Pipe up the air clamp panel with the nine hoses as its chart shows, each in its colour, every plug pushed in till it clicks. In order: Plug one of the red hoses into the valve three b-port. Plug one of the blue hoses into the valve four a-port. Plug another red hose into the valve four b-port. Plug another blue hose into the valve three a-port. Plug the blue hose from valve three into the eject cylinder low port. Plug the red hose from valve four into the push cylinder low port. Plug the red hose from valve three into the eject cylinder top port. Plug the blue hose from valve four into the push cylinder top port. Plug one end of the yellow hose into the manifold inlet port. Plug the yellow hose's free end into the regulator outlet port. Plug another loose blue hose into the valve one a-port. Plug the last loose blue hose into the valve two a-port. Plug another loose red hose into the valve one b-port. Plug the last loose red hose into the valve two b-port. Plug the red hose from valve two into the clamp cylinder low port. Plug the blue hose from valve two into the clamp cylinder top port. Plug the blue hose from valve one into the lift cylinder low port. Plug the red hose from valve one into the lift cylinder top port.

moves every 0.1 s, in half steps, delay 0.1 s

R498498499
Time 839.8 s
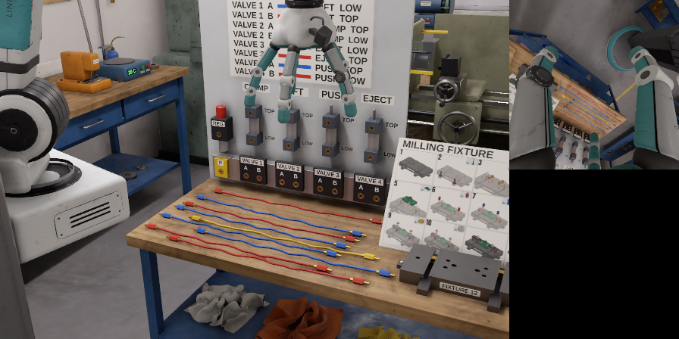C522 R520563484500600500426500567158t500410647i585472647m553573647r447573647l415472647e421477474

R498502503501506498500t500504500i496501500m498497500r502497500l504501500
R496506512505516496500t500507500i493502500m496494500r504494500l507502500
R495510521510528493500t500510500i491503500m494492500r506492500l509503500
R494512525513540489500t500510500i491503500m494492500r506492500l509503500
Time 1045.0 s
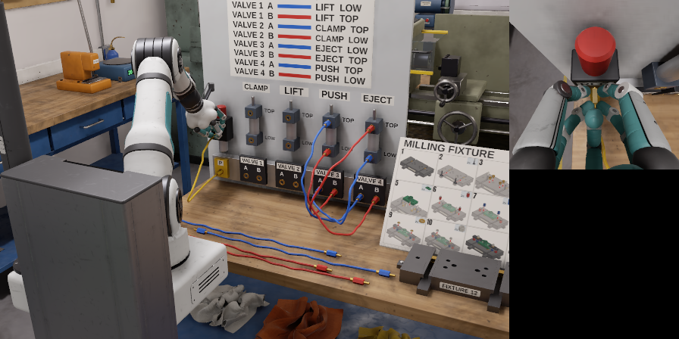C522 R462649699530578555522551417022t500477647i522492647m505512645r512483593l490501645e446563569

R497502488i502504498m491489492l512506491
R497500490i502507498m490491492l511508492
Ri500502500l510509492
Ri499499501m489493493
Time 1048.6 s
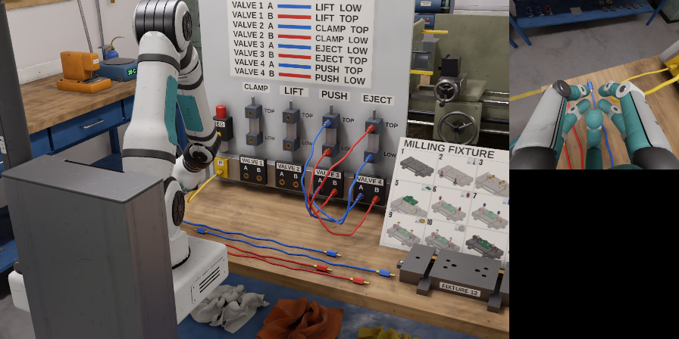C522 R439670636454569555585552506024t500476647i523493647m508511646r512483593l486496647e455540542

R520580510496464519500
R518564516496478512500
R515542513
R507518508
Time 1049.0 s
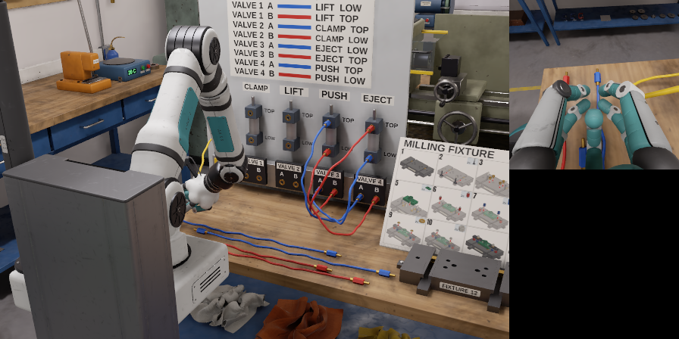C522 R442685638436565541576562522024t500476647i523493647m508511646r512483593l486496647e466556560

hold
R503498500
hold
R501498498
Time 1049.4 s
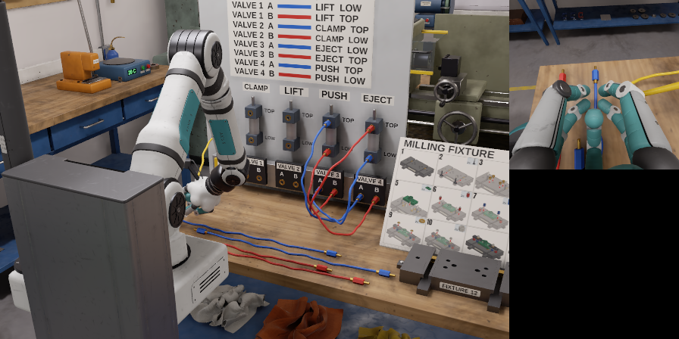C522 R442687638436565541576562522024t500476647i523493647m508511646r512483593l486496647e467558563

hold
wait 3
R481506513502494501500
R463516527502490501500
R452520535499486502500
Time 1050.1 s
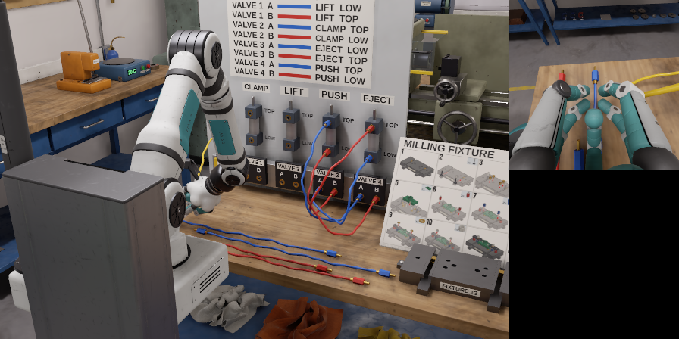C522 R441687639435564540575562523024t500476647i523493647m508511646r512483593l486496647e467559564

R455518531500488500500
R467520521500492500500
R481522509
R494518501
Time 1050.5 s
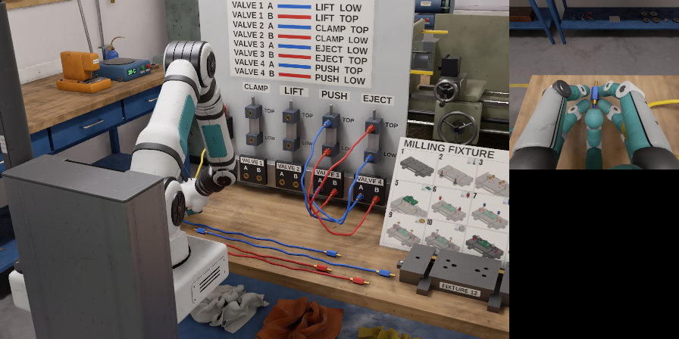C522 R432692646432565534573562529024t500476647i523493647m508511646r512483593l486496647e463566570

R498510499
R500504497
hold
Rm499501501
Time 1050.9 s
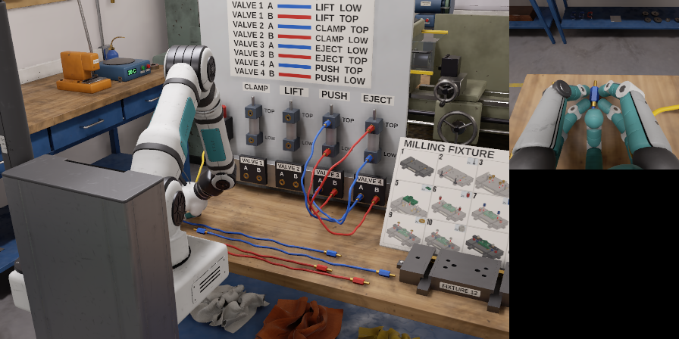C522 R431695647431564534573562529023t500476647i523493647m509511646r512483593l487495646e463568572

Rm498502502l498502501
Rm493494498l509505497
Rm488488490l515507490
Rm489489490
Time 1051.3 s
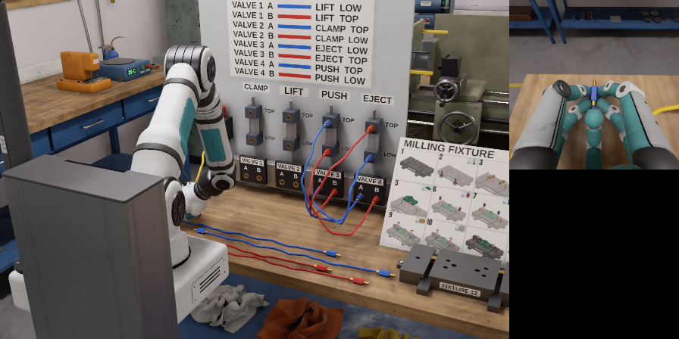C522 R431695647432564534573562529021t500476647i523493647m507508647r512483593l489496646e463568572

Rm491492492l511506492
Rm491493493l509506493
Rm491494493
hold
hold
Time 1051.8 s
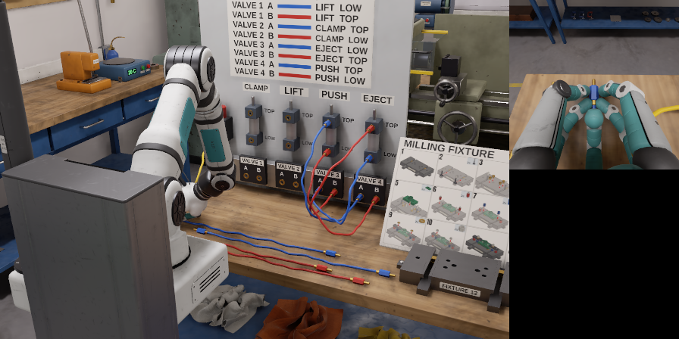C522 R431695647432564534573562529021t500476647i523493647m507507645r512483593l491496645e462568572

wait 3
R501496498
R501494498
hold
R502494497
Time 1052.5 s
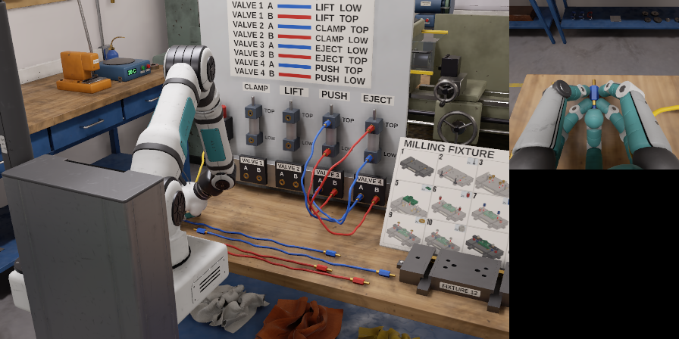C522 R431695647432564534573562529021t500476647i523493647m507508645r512483593l491496645e462568572

R501490498
R500484497
R500480497
R500472497
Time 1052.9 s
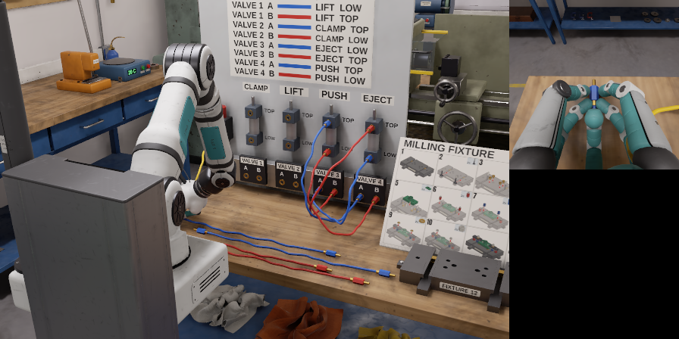C522 R431693647432564534573562529021t500476647i523493647m507508645r512483593l491496645e462567571

R501468498
R501478496
hold
hold
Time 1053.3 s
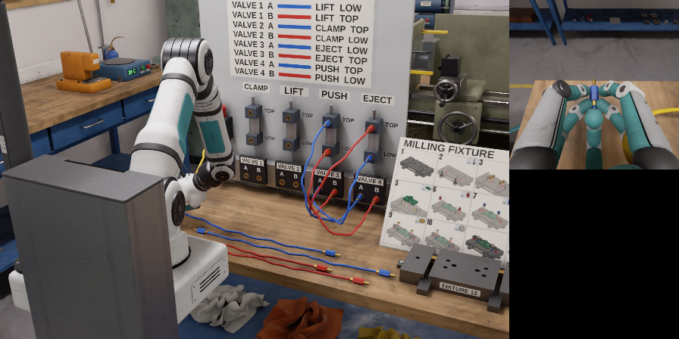C522 R431688646432564534573562529021t500476647i523493647m507508645r512483593l491496645e462564568

hold
R501498498
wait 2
R502498497
hold
R501498498
hold
R504496495
R517494483500504500500
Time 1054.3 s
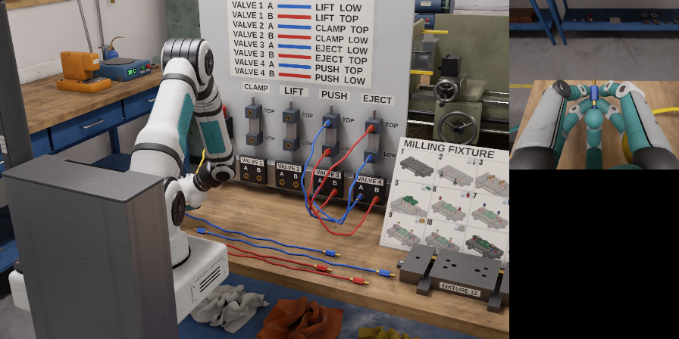C522 R431688647432564534573562529021t500476647i523493647m507508645r512483593l491496645e462564569

R535490469496510499500
R556484454491520499500
R569478446487526498500
R571478450485530494500
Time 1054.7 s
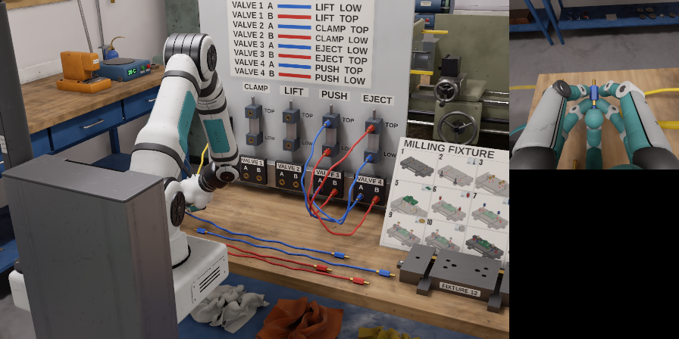C522 R438687641435566537575563521021t500476647i523493647m507508645r512483593l491496645e465560564

R566480461484532491500
R559482474485534489500
R555482483488534489500
R551484491488534489500
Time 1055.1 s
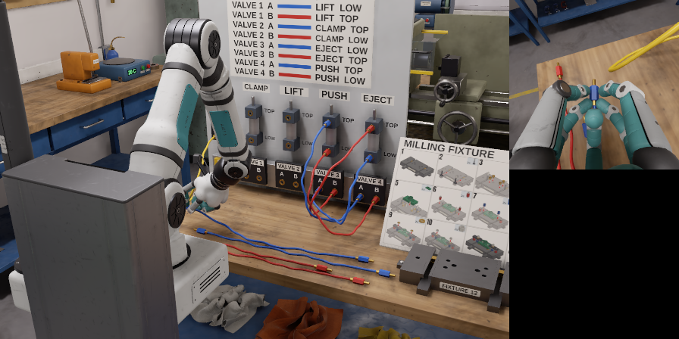C522 R452683633448573544580559496021t500476647i523493647m507508645r512483593l491496645e467551554

R548486498489534487500
R544486505489536487500
R541486512492536487500
R536488519494536488500
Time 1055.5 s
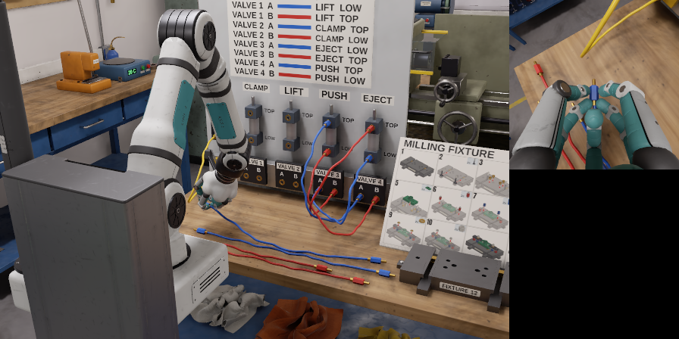C522 R463680633466581549581551471021t500476647i523493647m507508645r512483593l491496645e465546548

R534490525497536488500
R530490530497536488500
R530492534498536489500
R526494539501536488500
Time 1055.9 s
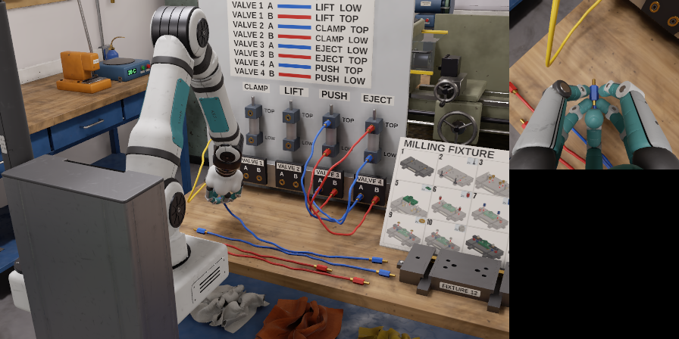C522 R471679639487584552574543448021t500476647i523493647m507508645r512483593l491496645e462544547

R524494542504536488500
R519494549505536489500
R517496555507536490500
R515500558510536490500
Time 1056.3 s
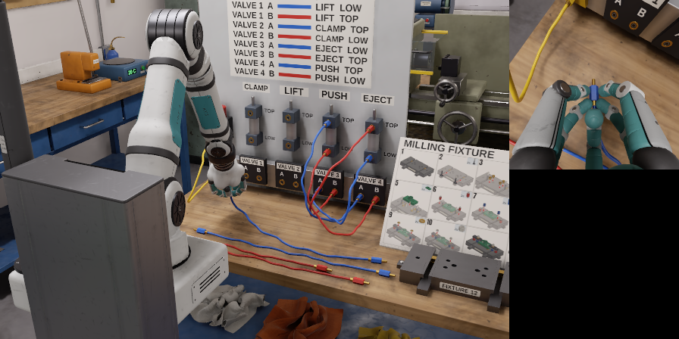C522 R477678649508584554561539431021t500476647i523493647m507508645r512483593l490496645e458547551

R511500563513536492500
R508500570516534492500
R506504574518532493500
R500510574519528494500
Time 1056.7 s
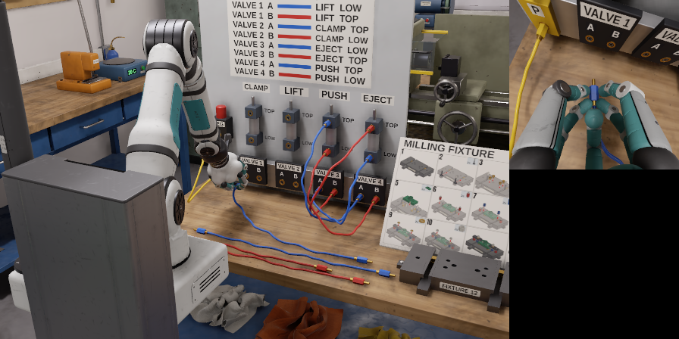C522 R480679662527578556543543421021t500476647i523493647m507508645r512483593l490496645e455553560

R497512572518524496500
R496510556512514497500
R496508539507504498500
R499502522504500498500
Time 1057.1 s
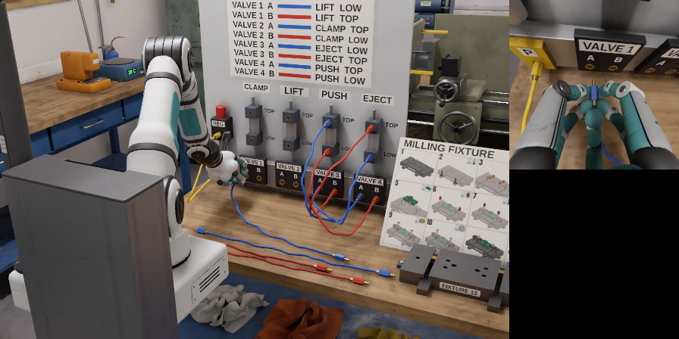C522 R480681677539571559531550419021t500476647i523493647m507508645r512483593l490496645e451563570

hold
hold
R501498498
hold
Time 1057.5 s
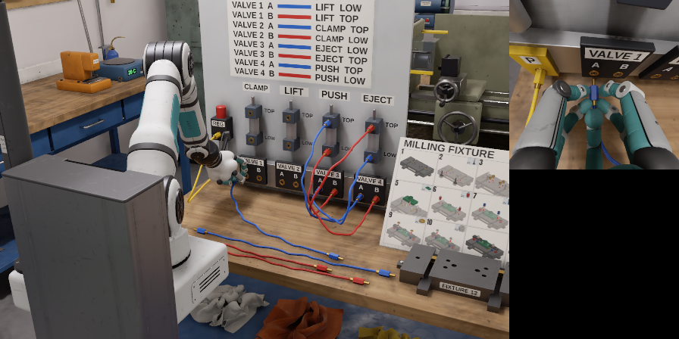C522 R480682681540569560531551420021t500476647i523493647m507508645r512483593l490496645e451565571

R501498498502500501500
hold
hold
R508498506
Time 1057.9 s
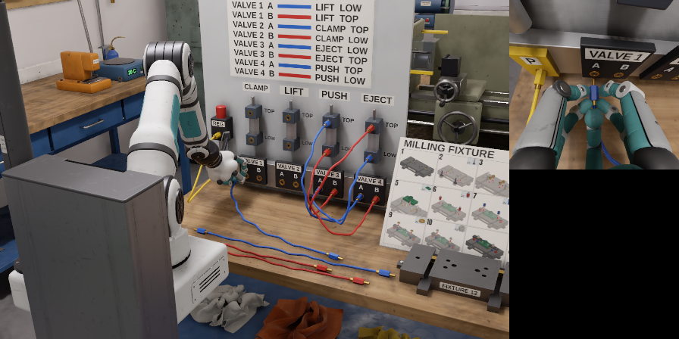C522 R480682681540569560531552420021t500476647i523493647m507508645r512483593l490496645e451565571

R512500514
R512504511
R508504503
R504502501
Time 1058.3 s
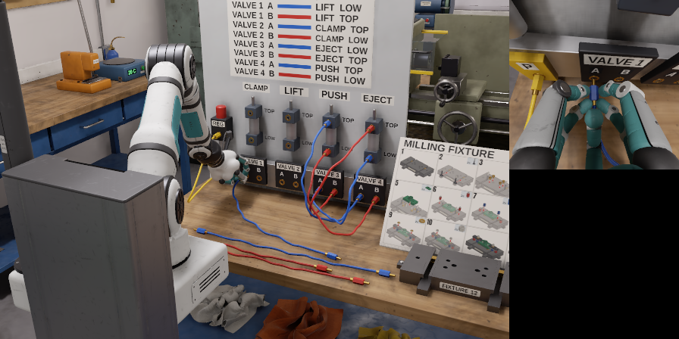C522 R481683683540569560531552420021t500476647i523493647m507508645r512483593l490496645e452567573

R503502500
R503500500
R502498501
R503496502
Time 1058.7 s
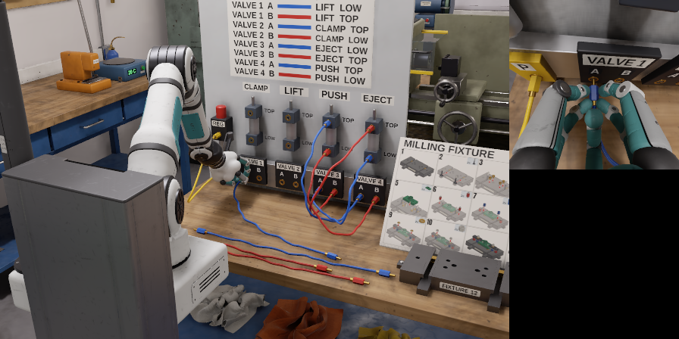C522 R482683684540569560531552420021t500476647i523493647m507508645r512483593l491496645e452568573

R503496502
R503496502
hold
hold
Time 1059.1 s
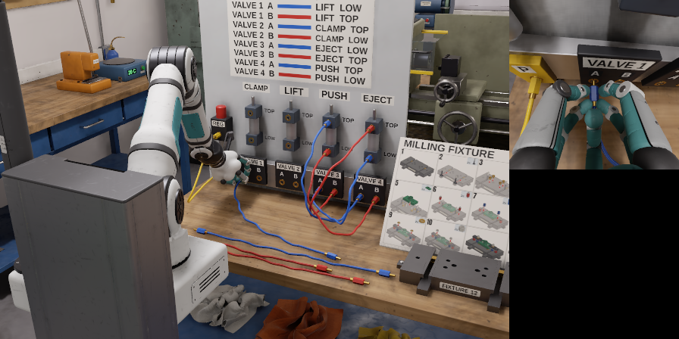C522 R482683684540569560531552420021t500476647i523493647m506509645r512483593l490497645e452569573

R504494505
R506494512
R508492516
R508490516
